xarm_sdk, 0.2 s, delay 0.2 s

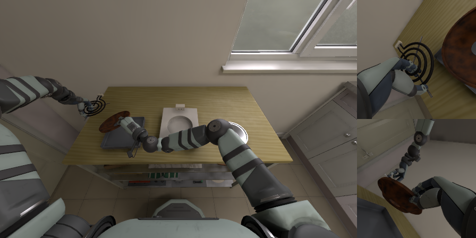R 490 283 142, 54 66 -52, 33 41 85, 0, tips 13 34 104, 20 42 104, 5 43 104, -8 36 47. L 558 481 140, -27 -1 -96, -96 -6 27, 32, tips 12 -16 104, 20 -60 106, 5 -60 105, -8 -34 54. Base. Head 0 50. Camera 133 3 608, 64 0 -77, 0 -100 0
right.set_servo_cartesian([489.6, 282.6, 141.7, 121.6, 0.0, 140.9])
right.set_gripper_position(0)
right.move_thumb(12.5, 34.2, 103.6)
right.move_index(20.3, 42.5, 104.1)
right.move_middle(5.1, 42.8, 104.1)
right.move_ring(-8.4, 35.9, 47.0)
left.set_servo_cartesian([557.7, 481.3, 139.6, 164.2, 0.5, -86.5])
left.set_gripper_position(336)
left.move_thumb(12.2, -15.9, 104.1)
left.move_index(20.3, -60.3, 105.8)
left.move_middle(5.0, -60.4, 105.4)
left.move_ring(-8.2, -34.3, 54.3)
base.move(0.0, 0.0, 0.0)
head.move(0.0, 50.1)

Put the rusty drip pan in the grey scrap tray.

right.set_servo_cartesian([491.1, 272.0, 125.2, 121.5, 0.0, 140.9])
right.move_thumb(18.8, 71.1, 78.7)
right.move_index(14.8, 26.0, 94.6)
right.move_middle(3.2, 22.8, 90.2)
right.move_ring(-8.4, 35.5, 47.3)
left.set_servo_cartesian([557.7, 481.3, 140.4, 164.4, 0.4, -86.5])
left.set_gripper_position(306)
left.move_thumb(12.5, -17.4, 104.0)
left.move_index(20.1, -58.4, 105.4)
left.move_middle(4.9, -59.3, 105.2)
left.move_ring(-8.2, -34.3, 54.4)
base.move(0.0, -0.1, 0.0)
